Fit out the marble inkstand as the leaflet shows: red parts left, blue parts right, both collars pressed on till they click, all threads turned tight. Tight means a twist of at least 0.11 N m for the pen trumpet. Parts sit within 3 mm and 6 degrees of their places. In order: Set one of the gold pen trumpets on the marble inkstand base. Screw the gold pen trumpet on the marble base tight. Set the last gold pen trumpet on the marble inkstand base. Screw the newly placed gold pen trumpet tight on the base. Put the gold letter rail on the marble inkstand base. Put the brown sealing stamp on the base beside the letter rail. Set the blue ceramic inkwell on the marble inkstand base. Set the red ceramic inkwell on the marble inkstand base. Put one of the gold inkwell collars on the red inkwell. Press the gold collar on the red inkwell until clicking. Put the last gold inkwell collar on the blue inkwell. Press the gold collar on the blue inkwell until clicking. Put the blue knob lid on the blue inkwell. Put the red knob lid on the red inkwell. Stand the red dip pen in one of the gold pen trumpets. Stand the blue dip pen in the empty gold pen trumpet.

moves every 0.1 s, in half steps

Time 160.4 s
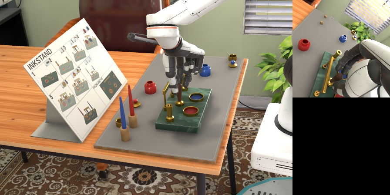C530 R516664554498600501548500588038t521536676i534595678m509596678r486559584l469557576e601563530

R504466507t500489500r500499507l500500505
R514448529l501499503
R526438554t501499500r500500506l501500502
R535448575r500500503l501500502
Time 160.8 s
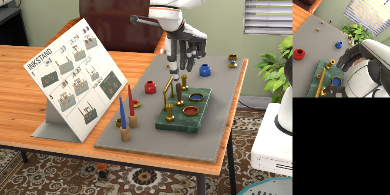C530 R519652563497600500548501588055t521528676i534604678m509604678r486557591l470556581e607562530

R541466587r500500503l500500502
R545482594501500497500r500500502l500500503
R546490596
R544498595
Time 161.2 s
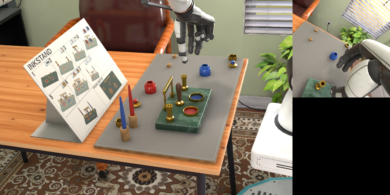C530 R528647583498600499548502588055t521528676i534604678m509604678r486557594l469556584e615562530

R545504597l501499501
R545508597
R544514595503500498500
R545524594
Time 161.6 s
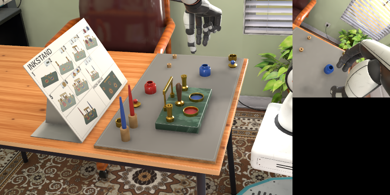C530 R537649604499600498548502588055t522528676i534604678m509604678r486557594l470555585e617562528

R542534589503502498500
R536548576503502498500
R529562560
R516558532
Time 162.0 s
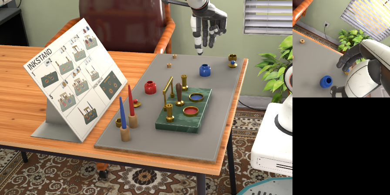C530 R544660619500600498548502588055t522528676i534604678m509604678r486557594l470555585e611562531

R507542512
R504524503
hold
hold
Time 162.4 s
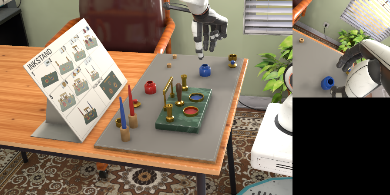C530 R544664620500600500548500588055t522528676i534604678m509604678r486557594l470555585e610562532

hold
hold
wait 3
R500518500
R500534500
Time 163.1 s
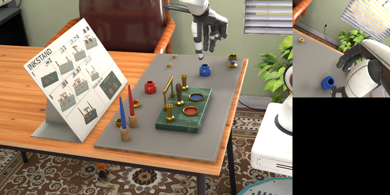C530 R544665620500600500548500587055t522528676i534604678m509604678r486557594l470555585e609562532

R502556499
R502568499
R500564500
R500546500
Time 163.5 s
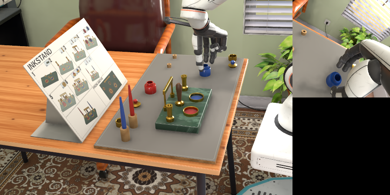C530 R544678620500600500548500587055t522528676i534604678m509604678r486557594l470555585e604562536

R502530499
R502518499
hold
R500504500
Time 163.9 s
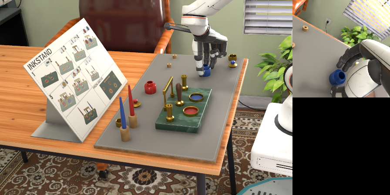C530 R544682620500600500549500587055t522528676i534604678m509604678r486557594l470555585e602563537

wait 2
Rt500502500i500497500m500497500
Rt500505500i500495500m500495500
Ri500495500m500495500
Rt500504500i500495500m500495500
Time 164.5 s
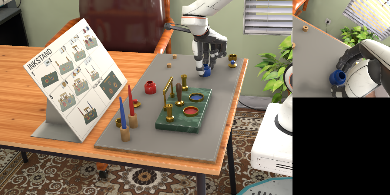C530 R544682620500600500548500587046t522532676i534600678m509600678r486557594l470555585e602563537

Rt500503500i500495500m500495500
Rt500503500i500495500m500495500
Rt500503500i500495500m500495500
Rt500499500i500494500m500495500
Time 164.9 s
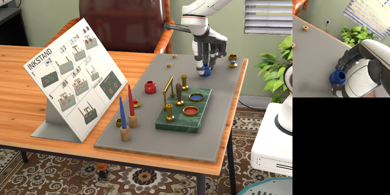C530 R544682620500600500548500587039t522535677i534595678m509595678r486557594l470555585e602563537

Rt500501500i500499500m500499500
Rt500506499i499498499m500499499r500500498l500500499
Rt501511498i499498498m500498498r500500496l501500496
Rt501511498i499496499m500496498r500500496
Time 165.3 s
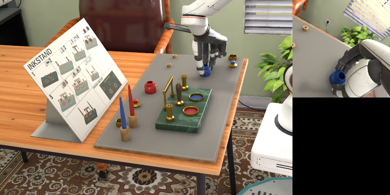C530 R544682620500600500549500587037t522535676i534594678m509594678r486557592l470555583e602563537

R502500499t501510498i499494499m500495498r500500496l501501496
R502490499r500500496l501501496
R500474496r500500496
R495450478500498500500t500510498r500501496l500501497
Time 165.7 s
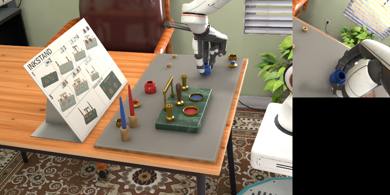C530 R544679619500600500549500587036t522536676i534593678m509593677r486557587l471556578e604563536

R488434454500494500500r499501496l500501497
R481442428500494500500
R475458411499492498500r499501496l500501497
R475474402497490499500
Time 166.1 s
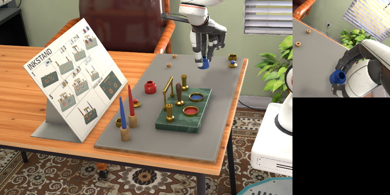C530 R541667605500600501544499590036t521536676i534593678m509593677r486558583l470558575e614562529

R474484396496490500500
R474492396496492500500t501510498r500502498l500501498
R472498396496492500500
R474504396496490500500
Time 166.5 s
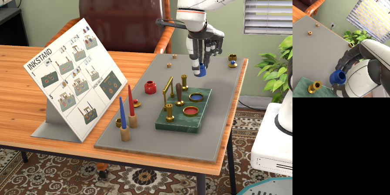C530 R535664582500600502538499592036t521536676i534593678m509593677r486559580l469559572e620562529

R476510399496490500500r499502499
R477522414496492500500
R483532432496494500500
R491532464
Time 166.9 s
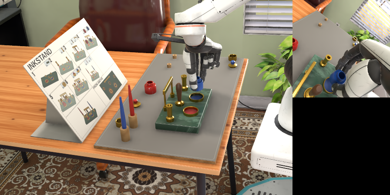C530 R531668563500600502533498594036t521536676i534593678m509593677r485561579l469559572e618562531

R499526489
R500516500
hold
hold
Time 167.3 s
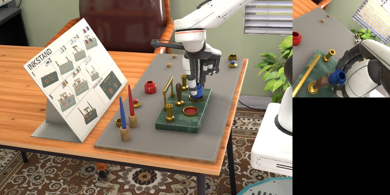C530 R530671562500600500533500595036t521536676i534593678m509593677r485561579l469559572e617562531

hold
R501508502499498503500
R502512503498498505500
R504512503
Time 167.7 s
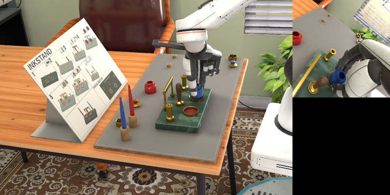C530 R530672562498600499532501595036t521536676i533593678m509593677r485561579l469559572e618562531

R503512501
R500516500
R500518500
R502514499
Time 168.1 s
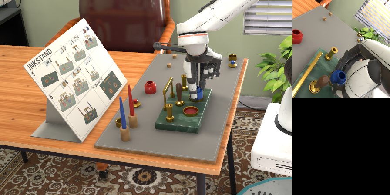C530 R530675562497600499532501595036t521536676i534593678m509593677r485561579l469559572e616562531

R500506500501500502500
hold
hold
Rt501507499i500496499m500497500
Rt500503500i500499500m500499500
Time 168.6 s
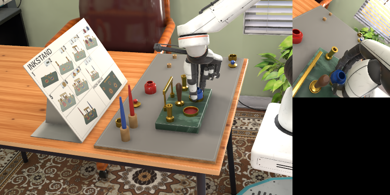C530 R530675562497600500532501595036t521535676i534593678m509593677r485561579l469559572e616562531

Rt500499500i500501500m500501500
Rt500499500i500502500
Rt500498500i500502500m500502500
Rt500498500i500502500m500503500
Rt500495500i500507500m500508500r500499502l500499502
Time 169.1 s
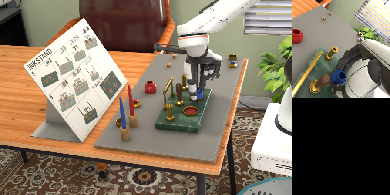C530 R530675562497600500532501595041t521533677i534596678m509595677r485561579l469559572e616562531

Rt500495500i500509500m500511501
Rt500497500i500507500m500507501r500497509l500499506
Rr500498506l502496506
R501500502r501496507l502498508
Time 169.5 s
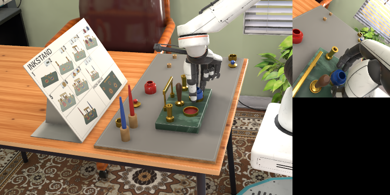C530 R530676562497600500532501595054t521529677i534604678m509605678r485558586l469557578e616562531

R501486502500496500500r501498505
R499466503500492500500l500501504
R489440509500482500500r500500503l500500503
R478420519500474500500r499501502
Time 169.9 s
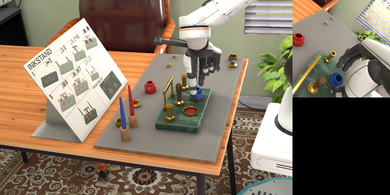C530 R529668563497600499524501597054t521529677i534604678m509605678r486556591l469556583e622563531

R463422532502470499500
R446436544502468499500r500501502
R432456551501468497500
R426470560502468499500
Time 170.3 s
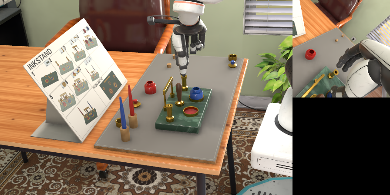C530 R518653571499600499501501600054t521529677i534604678m509605678r486557594l469556585e623563529

R422484562503470501500
R420494563503470501500
R422510562503468501500
R424524561502468503500
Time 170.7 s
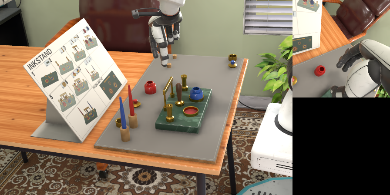C530 R500651584501600499476501597054t521529677i534604678m509605678r486557594l469556585e610562531

R440546549502472503500
R458560535502474503500
R477556517502480503500
R494540506503488505500
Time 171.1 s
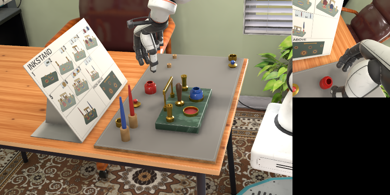C530 R490661592502600499458501591054t521529677i534604678m509605678r486557594l469556585e600563534

R503522501
hold
hold
hold
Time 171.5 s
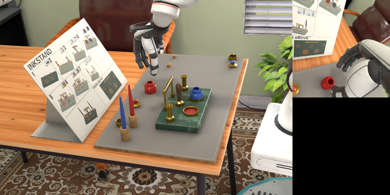C530 R490663592500600500456500590054t521529677i534604678m509605678r486557594l469556585e600563534

R500516500
R500534500
R502556499
R502570499
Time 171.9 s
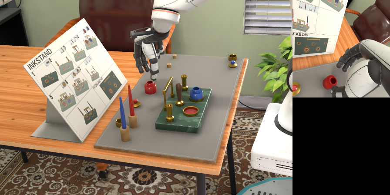C530 R490670592500600500456500590054t521529677i534604678m509605678r486557594l469556585e598563535

R502566499
R500546500
R503528501
R503518501
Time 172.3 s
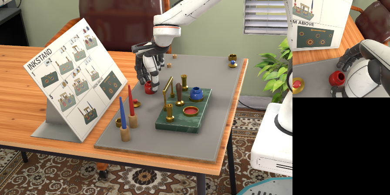C530 R490681592500600500456500590054t521529677i534604678m509605678r486557594l469556585e593564537

R503510501
R502504499500498500500
hold
R502500499500500500500
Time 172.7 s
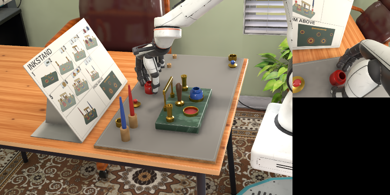C530 R490682592500600500456500590054t521529677i534604678m509605678r486557594l469556585e592564537

hold
Rt500503500i500496500m500497500
Rt500505500i500494500m500494500
Rt500505500i500494500
Rt500504500i500494500m500494500
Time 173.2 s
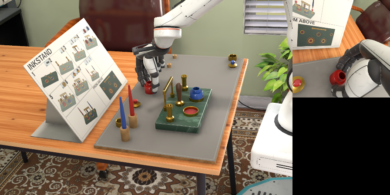C530 R490682592500600500456500590045t521533677i534599678m509600678r486557594l469556585e592564537

Rt500504500i500494500m500494500
Rt500504500i500493500m500494500
Rt500499500i500493500m500494500
Rt500502499i500498499m500498499
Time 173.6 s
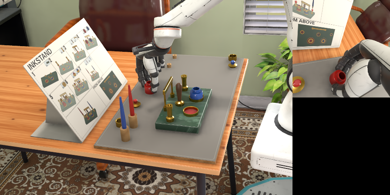C530 R490682592500600500456500590038t521535677i534593679m509594679r486557594l469556585e592564537

Rt501507498i499497498m500498498r500501498l501500498
Rt501513497i499498498m500498498r500500496l501501496
Rt501512498i499496499m500497499r500500496
R501490502500496500500i499495499m500496499r500500496l501501496
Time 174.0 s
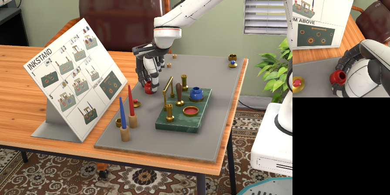C530 R490682592500600500456500590036t521536676i534594678m509594678r486557591l470557581e592564537

R502476499500490500500t501509499r500500496l501501497
R502460499500480500500r500500496l501501497
R503452498500470500500r499501496l500500497
R505448497498468501500r499501496l500500497
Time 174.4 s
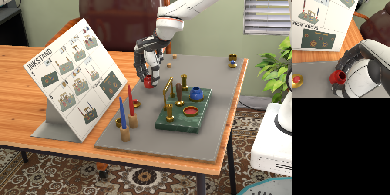C530 R490674592500600501443500582036t521536677i534593678m509594678r486557586l470558577e599563535

R506452494498470501500r499501496l500500497
R505456493501470502500r500501496l500501497
R507460492501472502500
R509462491498474501500r500502498l500501498
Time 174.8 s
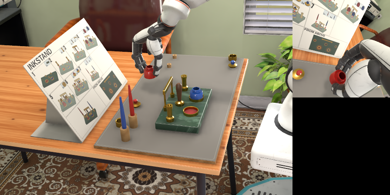C530 R491664590500600501426499567036t521536677i534593678m509594678r486558581l469558574e607562533

R508462489497474499500
R508464486497474499500
R512466484498474501500r499502499
R514466481498474501500
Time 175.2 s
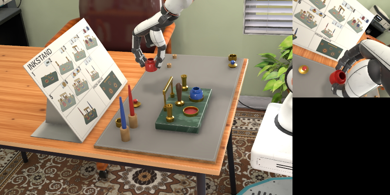C530 R493656588500600501414499551036t521536677i534593678m509594678r486560580l469559573e612562530

R515466478497472499500
R517466472497470499500
R521468468498468501500
R525470463498464501500
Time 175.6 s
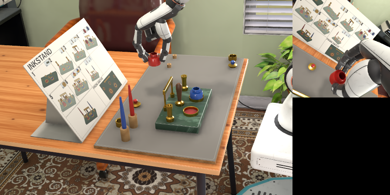C530 R497648582499600501405499530036t521536677i534593678m509594678r485561580l469559573e618562527

R527474458497462499500
R530478451497460499500
R534482447497458499500
R539488439497454499500
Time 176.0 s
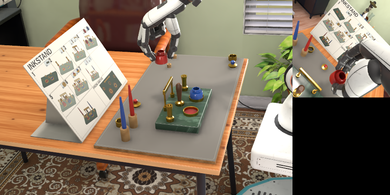C530 R503642571499600502400499499036t521536677i534593678m509594678r485561580l469559573e624563523

R542494435496450497500
R543500433496448497500
R543508433496448497500
R543520430496446497500
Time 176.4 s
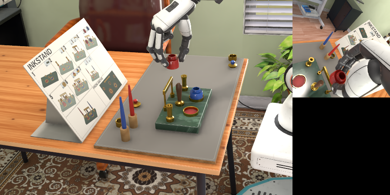C530 R512642557498600502408499461036t522536677i534593678m509594678r485561580l469559573e629564520

R543530433496446497500
R538544440496446497500
R532558450497446495500t500510498
R526572460497446495500
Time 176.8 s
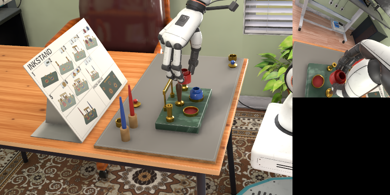C530 R521650544498600502431500428036t521536677i534593678m509594678r485561580l469559573e628564521

R518578471496446497500
R514580483496450497500
R508572493498458497500
R505554497498472497500
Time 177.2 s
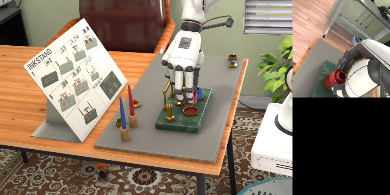C530 R523666540498600501462500407036t521536677i534593678m509594678r485561580l469559573e616562528

R502534499499488498500
R502516499
hold
hold
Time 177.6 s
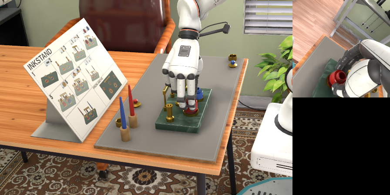C530 R523671540499600500467500405036t521536677i534593678m509594678r485561580l469559573e612562530

hold
R501506502500498500500
R501510502503498501500
R501510502
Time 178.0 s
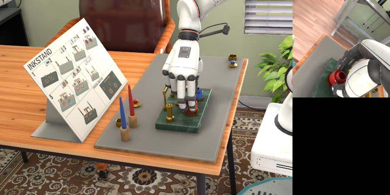C530 R523672540499600502468501405036t521536677i534593678m509594678r485561580l469559573e611562531

R503506501
R503506501
R502508499
R500514500
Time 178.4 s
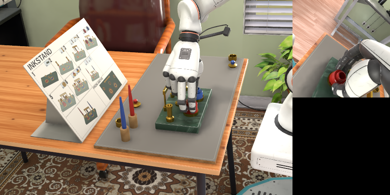C530 R524673540498600502468501405036t521536677i534593678m509594678r485561580l469559573e611562531

R501518502
R503514501
hold
hold
hold
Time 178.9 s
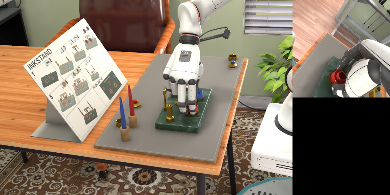C530 R524675540498600502468501405037t521536677i534594678m509595678r485561580l469559573e610562531

Rt500505499i500498499m500498499
Rt500501500i500499500m500499500
Rt500499500i500501500m500501500
Rt500498500i500502500m500502500
Rt500498500i500502500m500503500
Rt500497500i500503500m500503500
Rt500496500i500507500m500506500r500499502l501498503
Rt501497500r500497509l501496505
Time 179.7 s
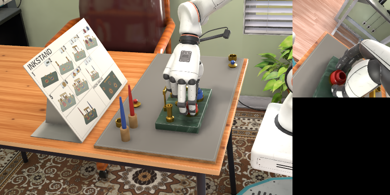C530 R524675540498600502468501405045t520532677i534598678m509599678r485561580l469559573e610562531

Rt501499500r500499507l501498507
R500502500r500499504
R500492500r500500503l501500502
R500474500r500500503l500500502
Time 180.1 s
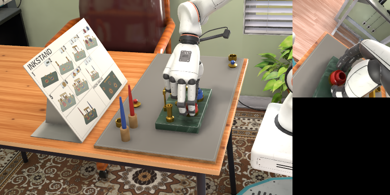C530 R524675540499600502468501405050t521531677i534602678m509602678r486558588l469556580e611562531

R496450500r500500503l500500502
R488426502r500500503l500500502
R476414502r500500503l501500502
R462412501r500499502l501500502
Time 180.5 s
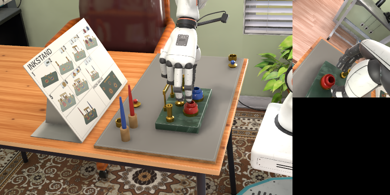C530 R521659540498600502468501405050t521531677i534602678m509602678r486558592l469556582e615562529

R444422502r500499502l501500502
R429436500
R416450501497500499500
R406464500
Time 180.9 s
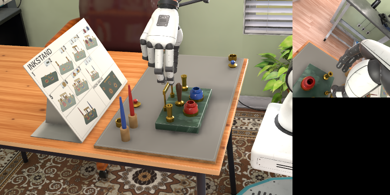C530 R506644540499600501468501405050t521531677i534602678m509602678r486557594l470556584e606562533

R402480500
R402492500
R398502502
R400516501
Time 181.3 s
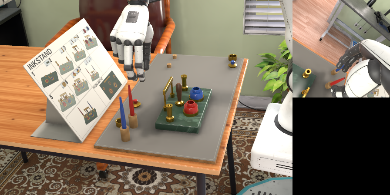C530 R484641539500600501468501405050t521531677i534602678m509602678r486557594l470556584e587566539

R409536500499502503500
R423558502
R444576502
R470582499
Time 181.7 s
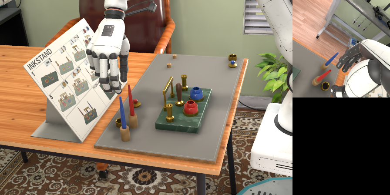C530 R467652539501600500468501405050t521531677i534602678m509602678r486557594l470556584e570573543

R487572498
R496552500
R501530502
R503512501499500503500
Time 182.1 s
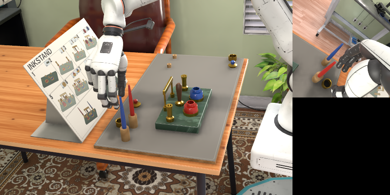C530 R465663539500600500467500405050t521531677i534602678m509602678r486557594l470556584e567575544

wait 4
R503500501
hold
hold
R503500501
hold
